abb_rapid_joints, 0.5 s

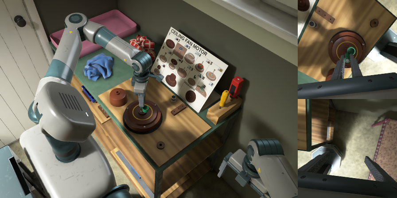R joints -30 125 36 127 -65 73 -127, 448 -336 245, 0 0 -100, 0 -100 0, 128. L joints 105 50 -105 128 -84 82 -152, 475 233 141, -1 0 -100, -74 -68 0, 19. Torso joints 661. Base. Camera 28 -390 1075, 40 51 -76, 79 -62 0
T_ROB_R: MoveAbsJ [-29.7,125.3,35.6,127.2,-65.0,72.6,-127.0], vmax, fine, tool0;
T_ROB_R: g_MoveTo 128.0;
T_ROB_L: MoveAbsJ [105.4,50.1,-105.1,127.8,-84.0,81.8,-151.5], vmax, fine, tool0;
T_ROB_L: g_MoveTo 18.6;
Set_torso [661.3];
Set_base [0.0,0.0,0.0];

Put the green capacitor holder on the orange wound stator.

T_ROB_L: MoveAbsJ [102.8,50.1,-106.6,128.1,-87.7,79.7,-150.8], vmax, fine, tool0;
T_ROB_L: g_MoveTo 9.9;
